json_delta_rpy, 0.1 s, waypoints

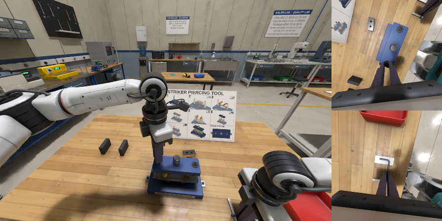R 323 -226 15, 0 0 -100, -100 -2 0, 5. L 412 66 155, 0 0 -100, -87 -49 0, 17. Base. Camera 160 10 500, 86 9 -51, 11 -99 0

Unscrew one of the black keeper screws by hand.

{"right": {"position": {"x": 0.0, "y": -0.1, "z": 1.0}, "grip": 0.00}, "left": {"position": {"x": 0.0, "y": 0.0, "z": -10.0}, "rotation": {"roll": 0.0, "pitch": 0.0, "yaw": -6.3}}, "base": {"forward": -0.2, "left": -0.1, "turn_left": -0.1}}
